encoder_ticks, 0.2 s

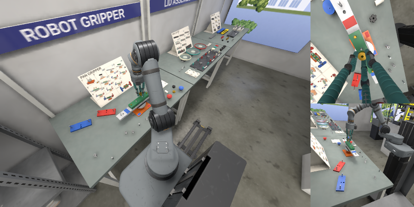R joints 47 -24 29 99 -16 60 -149, 512 -263 162, 0 0 -100, -94 -33 0, 27. Torso joints 813. Base. Camera -7 113 793, 44 -47 -77, -73 -69 0
2583,1779,2379,3179,1865,2733,355,27,813,0,0,2048

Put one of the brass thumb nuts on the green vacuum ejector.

2587,1783,2389,3172,1866,2727,349,18,813,0,0,2048
